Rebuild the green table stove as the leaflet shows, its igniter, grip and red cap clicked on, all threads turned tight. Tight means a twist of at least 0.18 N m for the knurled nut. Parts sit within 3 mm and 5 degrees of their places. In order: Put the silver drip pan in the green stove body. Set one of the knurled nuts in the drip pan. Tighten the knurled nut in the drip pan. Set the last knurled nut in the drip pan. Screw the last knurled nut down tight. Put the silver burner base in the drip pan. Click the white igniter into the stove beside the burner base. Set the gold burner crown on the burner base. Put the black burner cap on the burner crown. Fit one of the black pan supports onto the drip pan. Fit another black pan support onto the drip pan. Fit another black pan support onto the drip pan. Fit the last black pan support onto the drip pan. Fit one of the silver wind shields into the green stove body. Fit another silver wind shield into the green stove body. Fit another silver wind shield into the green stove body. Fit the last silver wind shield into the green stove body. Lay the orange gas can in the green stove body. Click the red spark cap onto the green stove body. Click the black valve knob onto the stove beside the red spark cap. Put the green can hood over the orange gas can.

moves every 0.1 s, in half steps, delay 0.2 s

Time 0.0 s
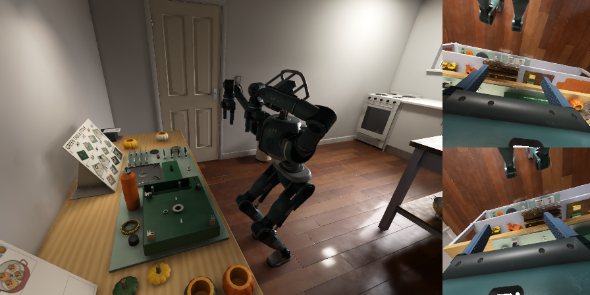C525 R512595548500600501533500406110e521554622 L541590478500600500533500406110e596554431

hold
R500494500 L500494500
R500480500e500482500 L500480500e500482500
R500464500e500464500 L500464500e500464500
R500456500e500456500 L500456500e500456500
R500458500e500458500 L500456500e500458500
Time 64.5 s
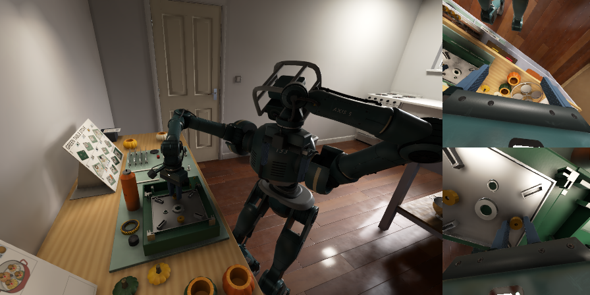C525 R459635412501600500411500545031e452573487 L548578374500600500569499427110e618542354

R500500500500390500500
R500500500500392500500
R500500500500392500500e498508501
R500500500500392500500
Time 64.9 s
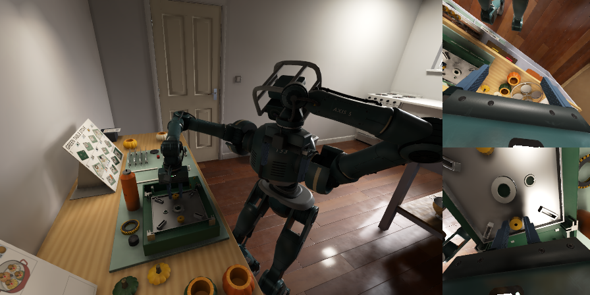C525 R459635412501600500407501464031e451576487 L548578374500600500569499427110e618542354

R500500500500392500500
R500500500500392500500
R500500500500392500500e499502503
R500500500500392500500
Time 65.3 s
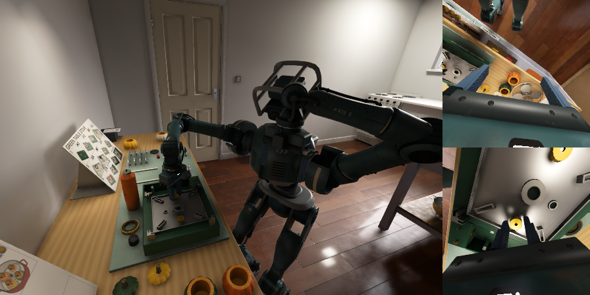C525 R459635412500600500464500407031e451578487 L548578374500600500569499427110e618542354

R500500500500392500500
R500500500500392500500
R500500500500392500500
R500504500500390500500e499504503
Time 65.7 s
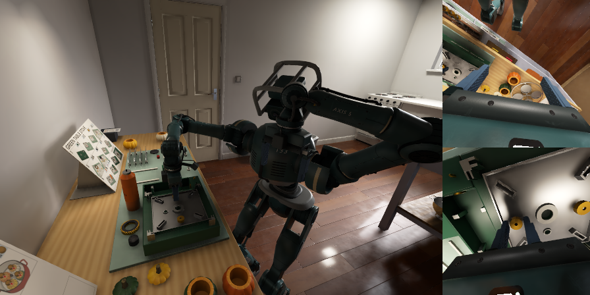C525 R459635412500600500544500410031e451580487 L548578374500600500569499427110e618542354

R500506500500398500469
R500504500500438500500
R500502500500478500500
hold
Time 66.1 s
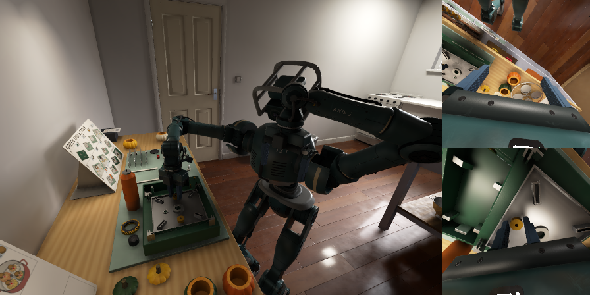C525 R459635412501600500594499466026e450582487 L548578374500600500569499427110e618542354

hold
hold
R498502501500546500500
R498502501500592500500
R500502500502608499500
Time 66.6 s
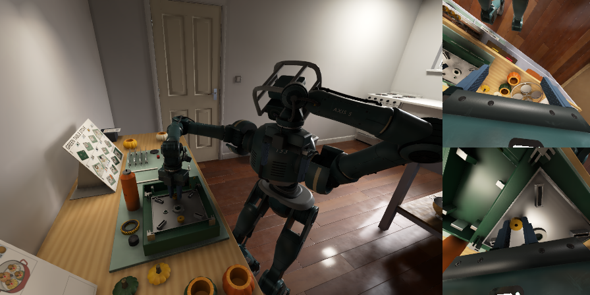C525 R459635412501600500595499470025e450582487 L548578374500600500569500427110e618542354

R500502500502608499500e503486501
R500502500500608500500
R500502500500608500500
R500502500500608500500
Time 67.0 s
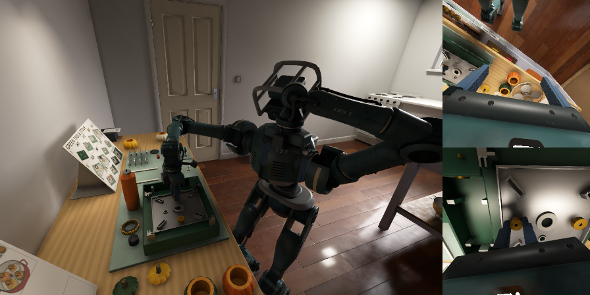C525 R459635412501600500548500413025e450581487 L548578375500600500569499427110e618542354

R500502500500608500500
R500502500500608500500e503488501
R500502500500608500500
R500502500500608500500
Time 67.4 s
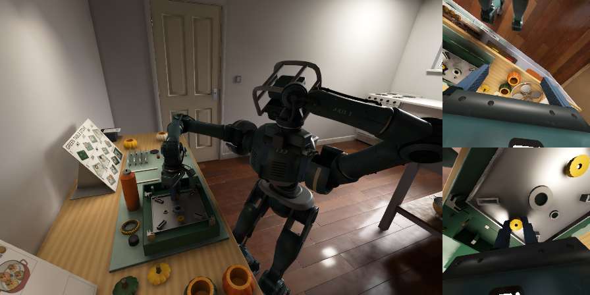C525 R459635412501600500469500405025e451579487 L548578374500600500569499427110e618542354

R500502500500608500500
R500502500502606499500e504486498
R500502500500608500500
R500502500500608500500
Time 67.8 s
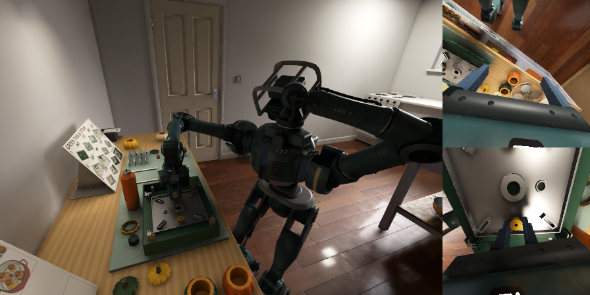C525 R459635412500600500409500458025e451577487 L548578374500600500569499427110e618542354

R500502500499608498500
R500502500500608500500e504486498
R499502498502608499500
R497502499499608498500
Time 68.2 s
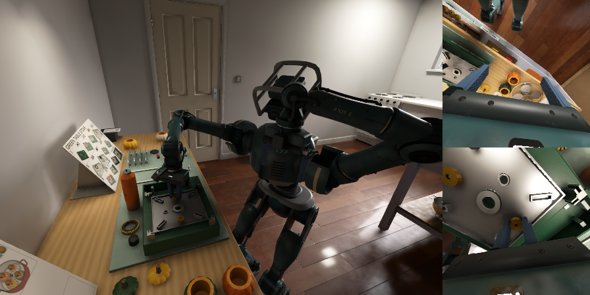C525 R459635412500600500408500538025e452575487 L548578374500600500569499427110e618542354

R497502499500608500500
R498502501500608500500e506484499
R498502501500608500500
R498502501500608500500
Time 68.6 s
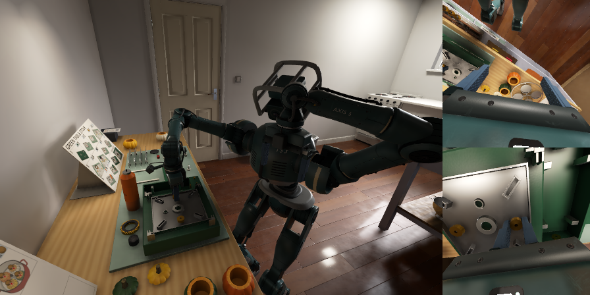C525 R459636412501600500466500594025e453572487 L548578375500600500569499427110e618541354

R498502501500608500500
R498500501502606499500e507482497
R498500501500600500510
R498500501500562500506
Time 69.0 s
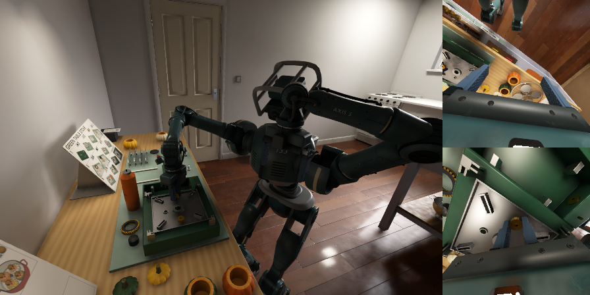C525 R459636412501600500546500589025e454569487 L548578374500600500569500427110e618542354

R499500498500522500500
hold
R500498500500492500500
R500496500500452500500
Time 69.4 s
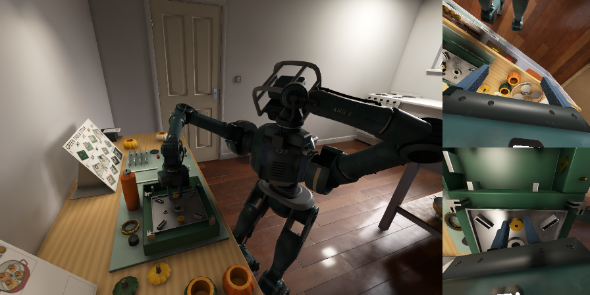C525 R459636412500600500582500557031e455567486 L548578375500600500569499427110e618542354

R500494500500412500500
R500496500500394500500
R500498500500392500500e496510500
R501500502500392500500
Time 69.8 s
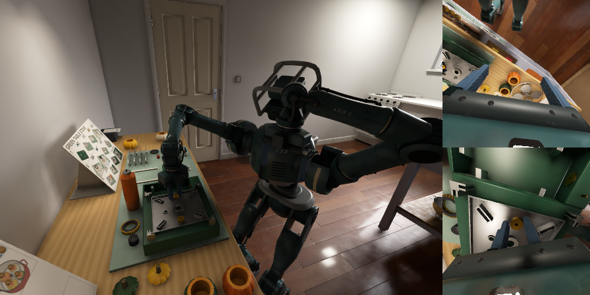C525 R459635412501600500557500582031e454568487 L548578374500600500569499427110e618542354

R500500500500392500500
R500500500500392500500
R500502500500390500500
R500502500498390501500e498508501
